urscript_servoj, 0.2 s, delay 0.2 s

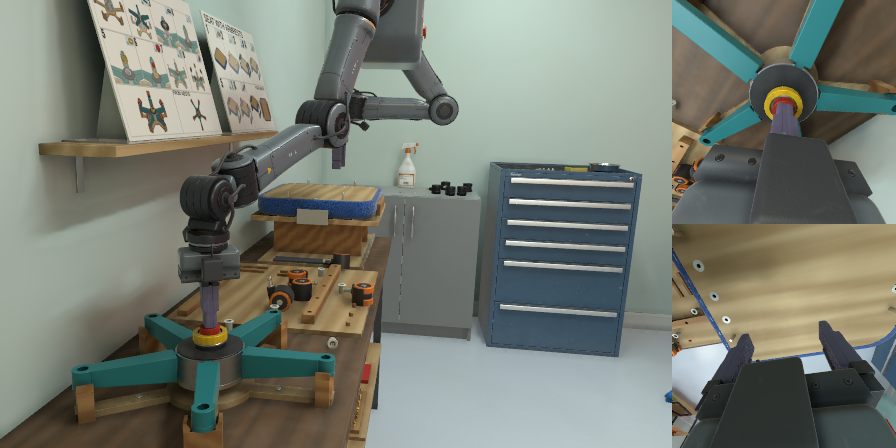R joints -43 16 -2 141 59 -102 -45, 170 -329 312, 0 0 -100, 0 -100 0, 94. L joints 10 17 65 56 6 -76 48, 238 691 130, 0 0 -100, 86 50 0, 0. Torso joints 662. Base. Camera -98 1544 474, 14 -97 -19, -99 -15 3
servoj([-0.7573, 0.2758, -0.0388, 2.4589, 1.0221, -1.7734, -0.7928]) # right
rq_move(0) # right
servoj([0.1665, 0.3034, 1.1331, 0.9834, 0.1119, -1.3246, 0.8369]) # left
rq_move(255) # left
set_torso([0.662])
set_base([0.000, 0.000, 0.0000])

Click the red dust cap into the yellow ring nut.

servoj([-0.7581, 0.2790, -0.0377, 2.4621, 1.0207, -1.7767, -0.7896]) # right
servoj([0.1779, 0.3210, 1.1357, 0.9081, 0.1077, -1.2680, 0.8369]) # left
set_torso([0.661])
